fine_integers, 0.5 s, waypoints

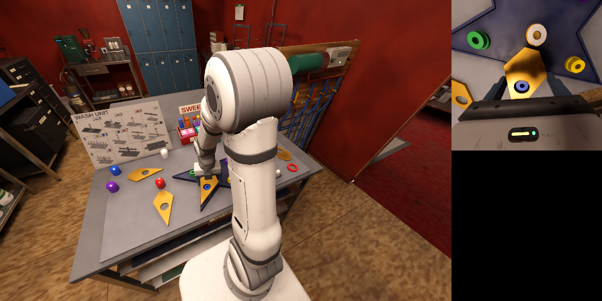R 410 -3 939, 0 0 -100, -32 -95 0, 86. Base. Camera -2 114 1529, 66 -32 -68, -44 -90 0
41047,-262,93900,30993,-5017,44,8569,0,0,0

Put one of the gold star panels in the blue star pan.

41073,-276,92226,31027,-4986,34,7500,20,-1,-4
